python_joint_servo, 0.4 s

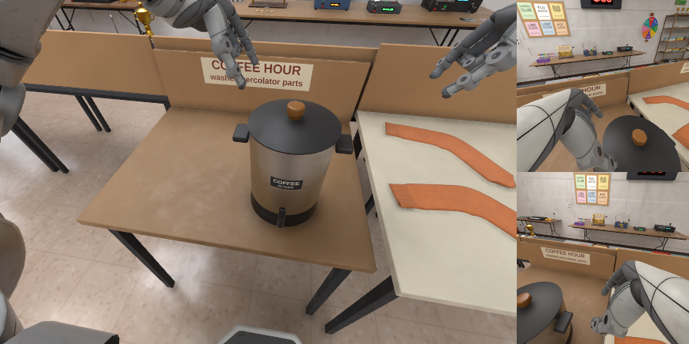R joints 56 74 -7 114 -92 90 -114, 519 -233 382, 5 50 -86, 99 -11 0, 27, tips 14 21 134, 16 81 135, 7 47 80, -11 43 71. L joints 75 61 -28 114 -98 85 -104, 533 90 376, -1 -52 -85, -100 3 0, 51, tips 11 -5 134, 16 -97 136, 7 -47 80, -11 -43 72. Torso joints 559. Camera 134 11 537, 67 10 -73, 15 -99 0
right.servo_j([0.977, 1.283, -0.120, 1.986, -1.609, 1.568, -1.994])
right.gripper.move(0.027)
right.move_thumb(0.014, 0.021, 0.134)
right.move_index(0.016, 0.081, 0.135)
right.move_middle(0.007, 0.047, 0.080)
right.move_ring(-0.011, 0.043, 0.071)
left.servo_j([1.302, 1.067, -0.487, 1.988, -1.706, 1.483, -1.814])
left.gripper.move(0.051)
left.move_thumb(0.011, -0.005, 0.134)
left.move_index(0.016, -0.097, 0.136)
left.move_middle(0.007, -0.047, 0.080)
left.move_ring(-0.011, -0.043, 0.072)
torso.move(0.559)

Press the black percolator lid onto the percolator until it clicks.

right.servo_j([0.979, 1.283, -0.123, 1.984, -1.610, 1.569, -1.995])
right.gripper.move(0.028)
right.move_thumb(0.013, 0.021, 0.134)
right.move_index(0.016, 0.080, 0.135)
right.move_ring(-0.011, 0.043, 0.070)
left.servo_j([1.226, 1.209, -0.401, 1.977, -1.628, 1.493, -1.896])
left.move_thumb(0.011, -0.006, 0.134)
